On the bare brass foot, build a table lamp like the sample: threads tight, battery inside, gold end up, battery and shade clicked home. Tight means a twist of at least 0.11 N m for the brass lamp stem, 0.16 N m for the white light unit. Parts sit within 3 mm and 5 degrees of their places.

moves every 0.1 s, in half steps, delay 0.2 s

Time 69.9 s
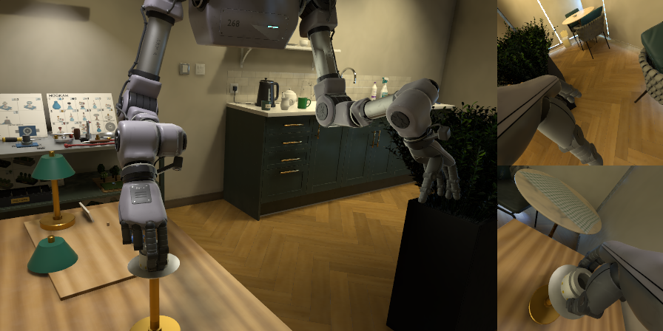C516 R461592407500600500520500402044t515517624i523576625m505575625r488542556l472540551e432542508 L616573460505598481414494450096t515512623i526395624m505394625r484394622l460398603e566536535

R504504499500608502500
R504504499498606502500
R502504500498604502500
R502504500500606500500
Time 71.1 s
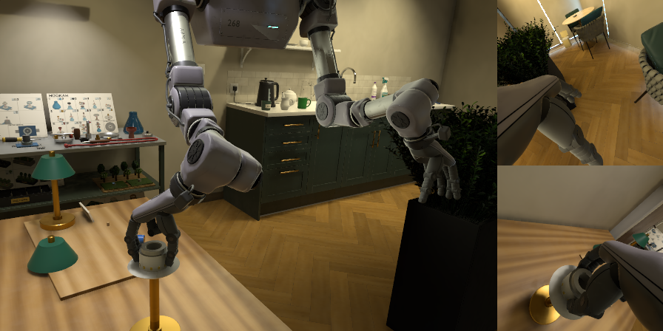C516 R461592407500600500408500540046t513515624i523577625m505576625r488542556l472540551e467530475 L616573461505598481414495450096t515512623i526395624m505394625r484394622l460398603e566536535

hold
Rt501498500i500503500m500502500
Rt501495500i500505500m500506500r500499503l500499502
R500500498500498500500t501496500m500507500r500499505l500499504
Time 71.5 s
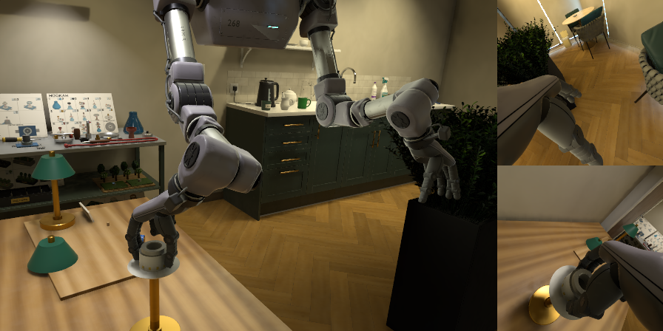C516 R461592407500600500410500544049t514514624i523578625m505578625r488542556l472540551e467529473 L616573460505598481414494450096t515512623i526395624m505394625r484394622l460398603e566536535

R500500498500478500500t501498500m500504500r500500507l500499504
R502500500500454500500m500501500r500499506l500499505
R503502503500430500500r500499505l500499505
R500502502498408498500
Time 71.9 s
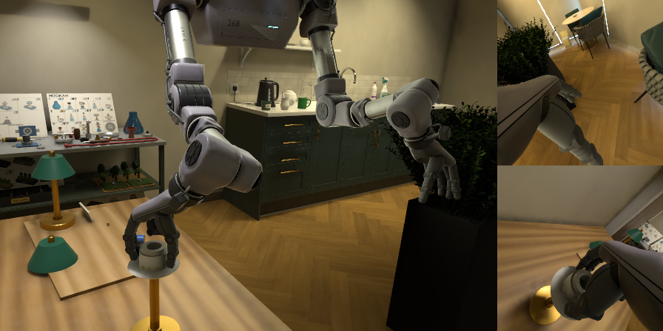C516 R461591406500600500406500534058t515510624i524582625m505583625r489541562l473538555e467530475 L616573460505598481414494450096t515512623i526395624m505394625r484394622l460398603e566536535

R500502500498400498500
R500500500498398500500
R500500500498396500500
R500500502498394500500
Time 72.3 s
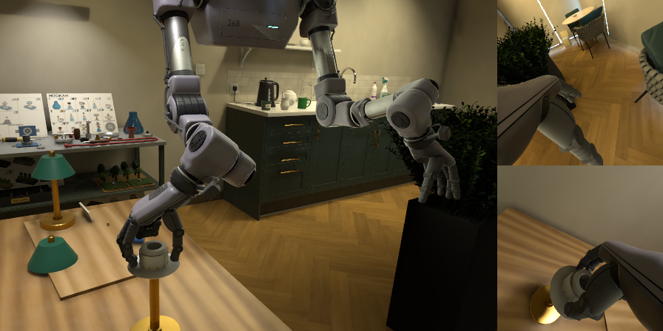C516 R461592406501600501405501468057t515510624i524582625m505583625r489540566l473538559e463538491 L616573461504598482414494450096t515512623i526395624m505394625r484394622l460398603e566536535

R500500502498396500500
R500500502500394498500
R500500500500396498500
R500500500500396498500
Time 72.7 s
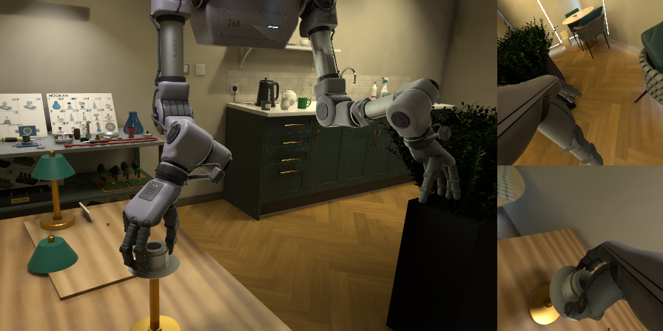C516 R462592407499600501456500410057t515510624i524582625m505583625r489540566l473538559e451543506 L616573461504598482414494450096t515512623i526395624m505394625r484394622l460398603e566536535

R500500500500394498500
R500498500499394496500
R500498500499400496500
R500498502502402498500
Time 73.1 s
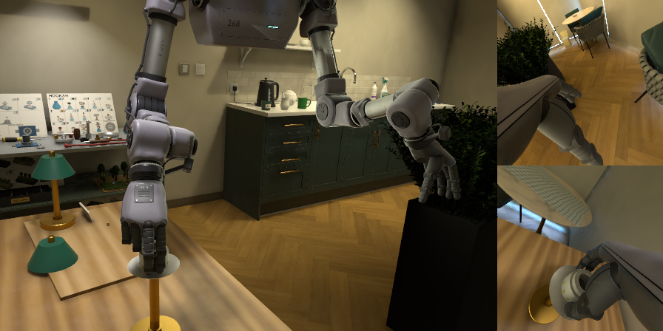C516 R462592407499600500541501409057t515510624i524582625m505583625r489540566l473538559e428540506 L616573460504598482414494450096t515512623i526395624m505394625r484394622l460398603e566536535

R500498500502400498500
R498498500502400498500
R498498500503398497500
R500498500503396497500
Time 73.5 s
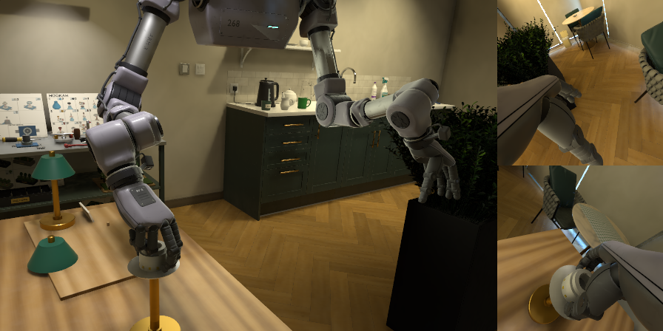C516 R461592407498600499587501451057t515510624i524582625m505583625r489540566l473538559e419536496 L616573460505598481414494450096t515512623i526395624m505394625r484394622l460398603e566536535

R500496498503398497500
R500498500502394500500t500502500i500499500m500498500
R500498500502394500500t500505500i500495500m500495500
R502498500504398499500m500495500
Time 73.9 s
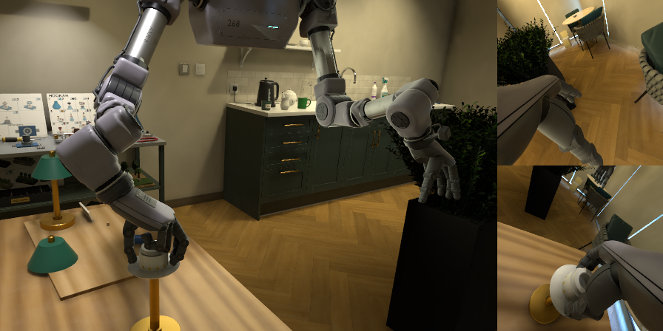C516 R461592407500600498594501535057t515510624i524582625m505583625r489540566l473538559e428529474 L616573460505598481414495449096t515512623i526395624m505394625r484394622l460398603e566536535

R502496500504414501500t500505500i500495500m500495500
R502496500502438502500t500504500i500495500m500495500
R498498502502464502500t500499500i500501500m500495500
R500498502502490502500t500507499i500498500m500497499
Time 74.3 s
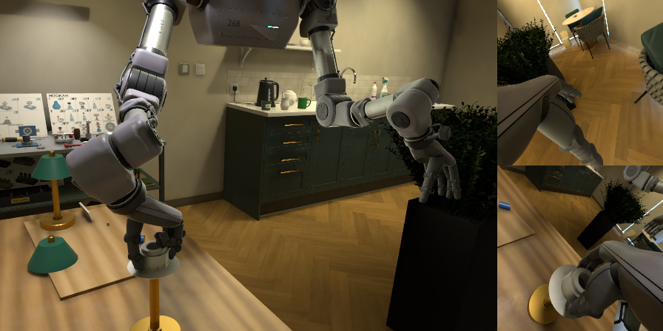C516 R461592407501600499555500584047t515515625i523577625m505577626r489540566l473538559e445523461 L616573460505598481414495449096t515512623i526395624m505394625r484394622l460398603e566536535

R500500500500520502500t501516498i500494499m500494498r500500497l500500498
R500502500500546502500t501523495i499489498m500491497
R498504502500574502500t501521496r500500497l500500497
R500506502500594500500t502522495i499489498m500488497r500500497
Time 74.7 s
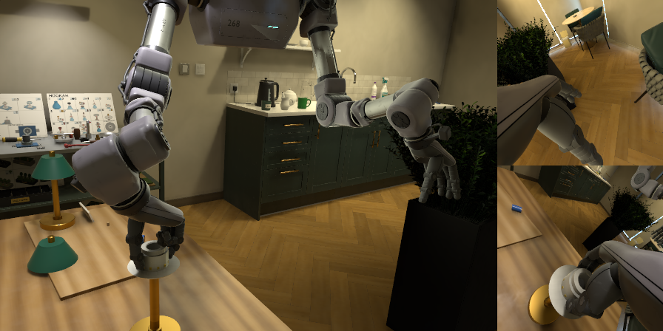C516 R461592407500600500564500577044t515517624i523576625m505576625r489540564l473538558e443524463 L616573460505598481414494450096t515512623i526395624m505394625r484394622l460398603e566536535

R501506504500602498500l500500498
R500504502500604498500r500500497l500500498
R500504502500604498500r500501497l500500498
R502504502500606498500
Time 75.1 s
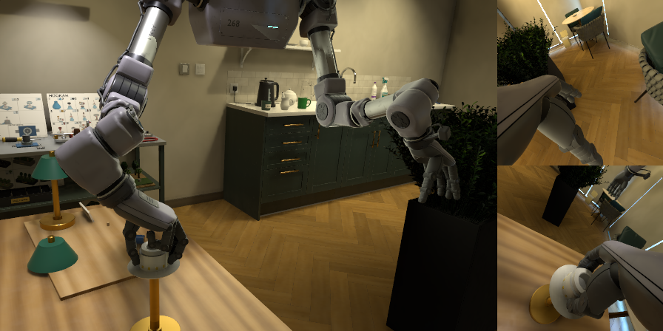C516 R461592407499600500597501525044t514517624i523576625m505576625r489540561l473538555e429529474 L616573460504598481414494450096t515512623i526395624m505394625r484394622l460398603e567536535

R502504502500602498500r500501498l500501498
R502504502498602498500
R502504502498600500500t503523496r500501498l500501498
R502504500498602500500
